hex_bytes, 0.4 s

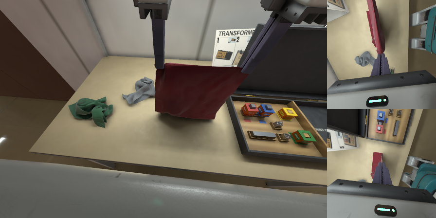R 234 179 270, 0 100 1, -9 1 -100, 2. L -11 179 292, 0 100 1, -10 1 -100, 2. Base. Head 6 54. Camera 1268, 0 81 58, 100 0 0

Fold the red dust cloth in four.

7FE9B69B8800800800FB78029B89B7800800800FFF800800800800800
